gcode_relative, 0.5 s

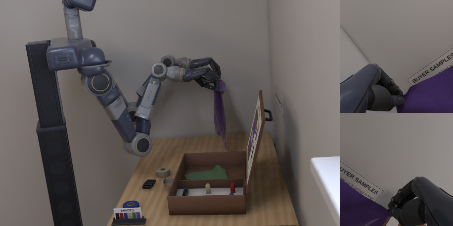R 549 -172 320, 60 -22 -77, 72 -26 64, 0, tips 16 43 123, 23 50 125, 4 47 125, -10 43 56, -22 42 51. L 636 61 318, 60 -23 -76, -72 27 -64, 0, tips 15 -37 126, 19 -50 125, 4 -49 126, -13 -47 122, -28 -49 109. Base. Camera 4 -1852 696, 20 95 -25, 97 -23 -10

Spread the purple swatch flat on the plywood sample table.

G4 P0
